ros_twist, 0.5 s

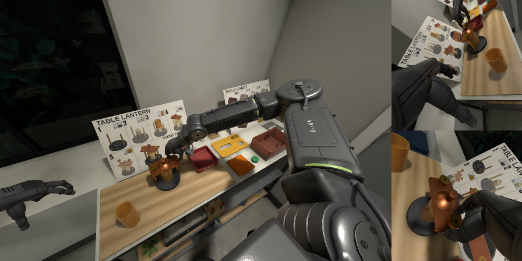R 485 -136 136, -2 -2 -100, 68 73 -3, 19, tips 14 18 104, 13 62 106, 6 37 56, -9 35 50, -18 33 45. L 439 236 206, 0 0 -100, -53 85 0, 81, tips 13 11 103, 20 -89 104, 5 -90 105, -9 -34 55, -18 -33 50. Base. Camera 128 -40 590, 67 -37 -64, -49 -87 0

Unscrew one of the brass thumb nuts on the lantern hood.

right_twist: {linear: {x: 0.001, y: 0.001, z: 0.000}, angular: {x: 0.00, y: -0.01, z: -1.94}}
right_gripper: {position: 0.019}
right_thumb: {thumb_x: 0.000, thumb_y: 0.000, thumb_z: 0.000}
right_index: {index_x: 0.000, index_y: -0.002, index_z: -0.001}
right_middle: {middle_x: 0.000, middle_y: 0.000, middle_z: 0.008}
right_ring: {ring_x: 0.000, ring_y: -0.002, ring_z: 0.008}
right_little: {little_x: 0.001, little_y: 0.000, little_z: 0.004}
left_twist: {linear: {x: 0.000, y: -0.002, z: 0.000}, angular: {x: 0.00, y: 0.00, z: 0.00}}
left_gripper: {position: 0.081}
left_thumb: {thumb_x: 0.000, thumb_y: 0.000, thumb_z: 0.000}
left_index: {index_x: 0.000, index_y: 0.000, index_z: 0.000}
left_middle: {middle_x: 0.000, middle_y: 0.000, middle_z: 0.000}
left_ring: {ring_x: 0.000, ring_y: 0.000, ring_z: 0.000}
left_little: {little_x: 0.000, little_y: 0.000, little_z: 0.000}
cmd_vel: {linear: {x: 0.000, y: 0.000}, angular: {z: 0.000}}
